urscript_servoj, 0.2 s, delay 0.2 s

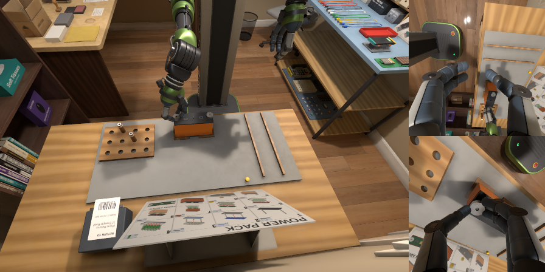R joints 2 11 73 -32 -59 -122, 576 -283 127, 0 1 -100, -66 75 1, 19, tips 0 -19 144, 12 17 146, -12 16 145. L joints -21 -6 123 -13 -80 -161, 455 103 306, 0 -1 -100, 100 0 0, 30, tips 0 24 145, 12 -23 146, -12 -23 147. Torso joints 840. Base. Camera 1040 -245 688, -54 9 -84, 11 99 3
servoj([0.0266, 0.1979, 1.2775, -0.5645, -1.0365, -2.1306]) # right
rq_move(218) # right
set_thumb([0.000, -0.019, 0.144]) # right
set_index([0.012, 0.017, 0.146]) # right
set_middle([-0.012, 0.016, 0.145]) # right
servoj([-0.3628, -0.0960, 2.1483, -0.2247, -1.3877, -2.8110]) # left
rq_move(195) # left
set_thumb([0.000, 0.024, 0.145]) # left
set_index([0.012, -0.023, 0.146]) # left
set_middle([-0.012, -0.023, 0.147]) # left
set_torso([0.840])
set_base([0.000, 0.000, 0.0000])

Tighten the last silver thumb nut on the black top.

servoj([-0.0023, 0.4322, 0.9354, -0.6302, -1.6572, -1.1253]) # right
rq_move(248) # right
set_thumb([0.000, -0.011, 0.142]) # right
set_index([0.012, 0.011, 0.144]) # right
set_middle([-0.012, 0.012, 0.144]) # right
set_thumb([0.000, 0.023, 0.145]) # left
set_index([0.012, -0.022, 0.146]) # left
